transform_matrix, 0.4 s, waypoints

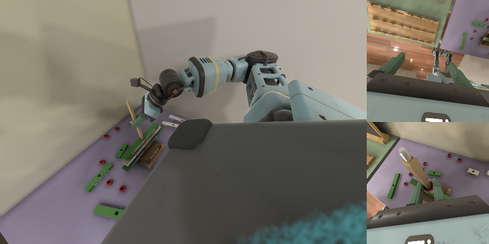R 473 -288 215, 56 45 -69, 63 -78 0, 24. L 372 344 548, 0 0 -100, 0 -100 0, 110. Base. Head -63 45. Camera 152 -72 551, 32 -63 -71, -89 -46 0
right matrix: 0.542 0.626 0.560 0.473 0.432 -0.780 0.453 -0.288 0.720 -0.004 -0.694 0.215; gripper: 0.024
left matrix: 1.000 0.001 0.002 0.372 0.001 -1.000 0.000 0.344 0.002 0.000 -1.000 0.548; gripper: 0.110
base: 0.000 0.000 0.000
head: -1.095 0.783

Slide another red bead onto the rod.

right matrix: 0.543 0.625 0.561 0.473 0.432 -0.780 0.452 -0.288 0.720 -0.003 -0.694 0.154; gripper: 0.012
